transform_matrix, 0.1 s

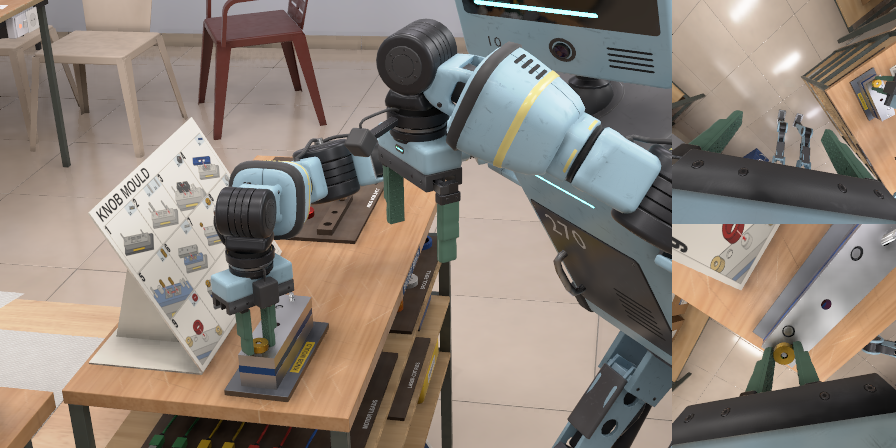R 607 -123 80, 0 0 -100, -98 -19 0, 27. L 508 200 365, 0 0 -100, 0 -100 0, 110. Base. Camera 1074 1231 920, -37 -83 -42, -90 43 -5
right matrix: 0.194 -0.981 0.003 0.607 -0.981 -0.194 0.002 -0.123 -0.001 -0.004 -1.000 0.080; gripper: 0.027
left matrix: 1.000 0.003 0.004 0.508 0.003 -1.000 -0.003 0.200 0.004 0.003 -1.000 0.365; gripper: 0.110
base: 0.000 0.000 0.000

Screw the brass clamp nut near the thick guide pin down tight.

right matrix: -0.255 -0.967 0.004 0.605 -0.967 0.255 0.000 -0.122 -0.001 -0.004 -1.000 0.080; gripper: 0.037
left matrix: 1.000 0.002 0.005 0.508 0.002 -1.000 -0.003 0.200 0.005 0.003 -1.000 0.365
